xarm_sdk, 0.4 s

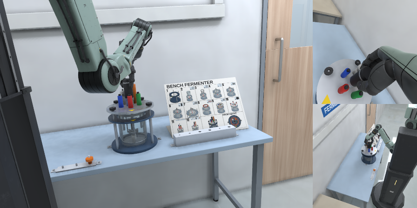R 235 438 308, 0 -2 -100, -50 86 -2, 32, tips 20 29 148, 32 81 150, 8 81 149, -14 52 67. Base. Camera 195 -532 439, 17 96 -24, 98 -19 -8
arm.set_servo_cartesian([234.6, 438.3, 307.9, -179.0, -0.5, -149.8])
arm.set_gripper_position(239)
arm.move_thumb(20.4, 29.3, 148.3)
arm.move_index(32.1, 80.6, 149.9)
arm.move_middle(8.2, 80.9, 149.1)
arm.move_ring(-14.2, 52.0, 67.2)
base.move(0.0, 0.0, 0.0)

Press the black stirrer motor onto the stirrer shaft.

arm.set_servo_cartesian([234.5, 438.3, 310.1, -178.8, -0.7, -149.8])
arm.set_gripper_position(132)
arm.move_thumb(24.4, 62.5, 137.3)
arm.move_index(29.0, 61.9, 144.1)
arm.move_middle(7.6, 66.3, 143.3)
arm.move_ring(-13.7, 51.4, 67.2)
